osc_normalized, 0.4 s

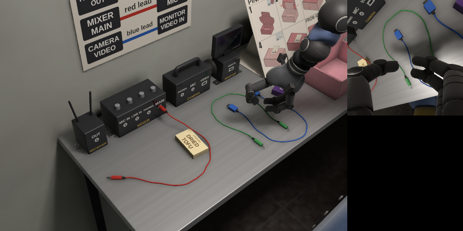R 649 -246 87, 34 25 -90, -37 -85 -38, 25, tips 0 -24 158, 15 23 160, -15 23 160. Base. Camera -38 435 903, 64 -35 -68, -48 -88 0

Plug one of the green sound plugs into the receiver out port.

[-0.121, -0.254, -0.123, -0.370, 0.251, 0.662, 0.68, 0.000, 0.000, 0.000, 0.000, 0.000, 0.000, 0.000, 0.000, 0.000, 0.000, 0.000, -0.002]
